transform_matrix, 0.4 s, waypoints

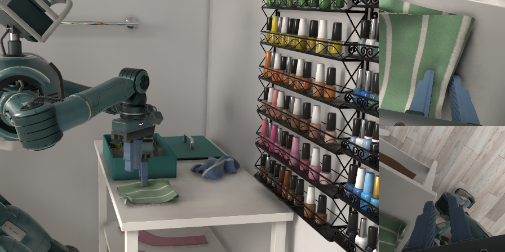R 318 -340 871, 0 0 -100, -71 -71 0, 18. L 394 -18 726, -1 -24 -97, 1 97 -24, 22. Base. Camera 129 -1768 1273, 22 95 -20, 98 -22 2
right matrix: 0.708 -0.707 -0.003 0.318 -0.707 -0.708 0.003 -0.340 -0.004 0.000 -1.000 0.871; gripper: 0.018
left matrix: -1.000 0.011 -0.009 0.394 0.013 0.972 -0.236 -0.018 0.006 -0.237 -0.972 0.726; gripper: 0.022
base: 0.000 0.000 0.000

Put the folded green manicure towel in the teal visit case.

right matrix: 0.708 -0.707 -0.003 0.318 -0.707 -0.708 0.002 -0.339 -0.004 0.001 -1.000 0.872
left matrix: -1.000 0.010 -0.004 0.395 0.010 0.999 -0.048 -0.012 0.003 -0.048 -0.999 0.761; gripper: 0.063
